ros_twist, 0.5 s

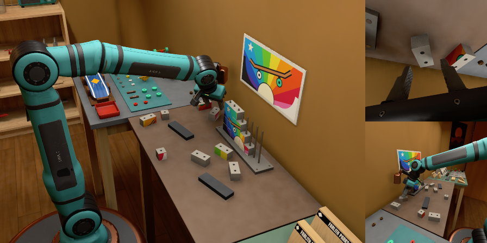R 654 -6 60, 44 24 -87, -49 87 0, 50. Camera -141 -1042 801, 45 72 -53, 85 -53 0

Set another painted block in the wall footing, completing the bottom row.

twist: {linear: {x: -0.001, y: -0.002, z: -0.059}, angular: {x: 0.00, y: 0.00, z: 0.00}}
gripper: {position: 0.050}
